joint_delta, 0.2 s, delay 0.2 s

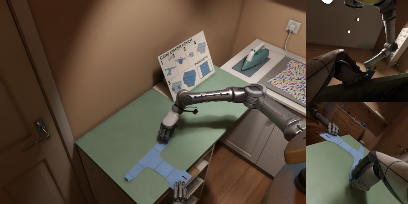R joints 66 44 -65 83 114 -57 -56, 673 -89 24, -1 14 -99, -6 99 14, 20, tips 15 31 135, 25 66 135, 6 67 135, -11 67 131. L joints -14 10 -6 102 147 -60 -126, 445 66 1, 65 -75 4, 6 0 -100, 0, tips 17 -43 134, 24 -56 136, 6 -56 135, -11 -55 131. Torso joints 679. Base. Camera 102 609 1190, 50 -50 -71, -71 -70 0

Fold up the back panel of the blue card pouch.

R543519471531470479559504t500499499i500504500m500504500r500504500 L500499500499501499500501t496481492i498513495m500502499r500505497 B500500500
